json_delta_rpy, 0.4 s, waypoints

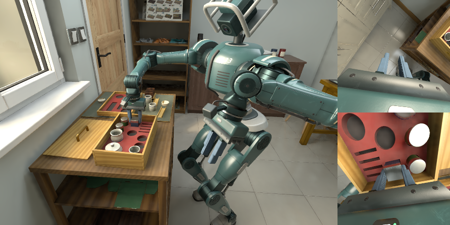R 485 -135 72, 0 0 -100, 88 -48 0, 39. L 387 378 232, 34 0 -94, -1 -100 -1, 26. Base. Camera 638 694 578, -33 -81 -49, -93 37 1

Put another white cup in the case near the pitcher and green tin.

{"right": {"position": {"x": 0.0, "y": 0.0, "z": 10.0}, "grip": 0.50}, "base": {"forward": -0.1, "left": -0.1, "turn_left": 0.0}}
